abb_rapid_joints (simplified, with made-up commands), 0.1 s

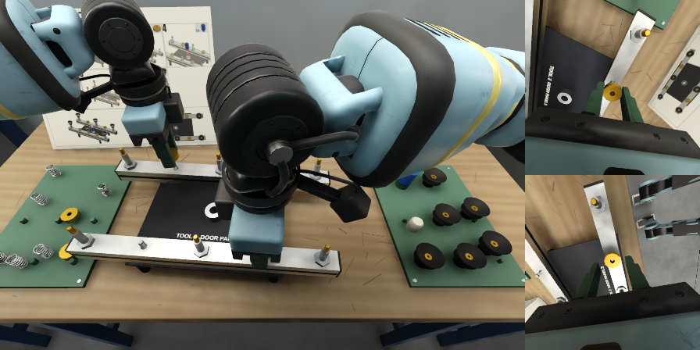R joints 123 13 -82 118 -82 96 -160, 345 1 971, 0 0 -100, -100 9 0, 43. L joints 124 37 -87 99 95 -96 161, 518 170 966, 1 0 -100, 99 14 1, 28. Torso joints 384. Base. Head 0 50. Camera 200 0 1282, 65 0 -76, 0 -100 0
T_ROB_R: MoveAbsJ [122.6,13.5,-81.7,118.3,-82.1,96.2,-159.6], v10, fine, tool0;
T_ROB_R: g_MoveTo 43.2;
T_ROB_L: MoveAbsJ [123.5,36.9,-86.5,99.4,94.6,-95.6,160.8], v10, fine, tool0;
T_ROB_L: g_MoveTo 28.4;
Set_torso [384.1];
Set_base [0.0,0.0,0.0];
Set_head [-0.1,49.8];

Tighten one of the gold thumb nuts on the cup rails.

T_ROB_R: MoveAbsJ [121.8,13.5,-82.4,118.4,-83.2,95.8,-159.5], v40, fine, tool0;
T_ROB_L: MoveAbsJ [122.7,37.0,-86.8,99.6,93.9,-94.9,160.8], v40, fine, tool0;
T_ROB_L: g_MoveTo 0.0;
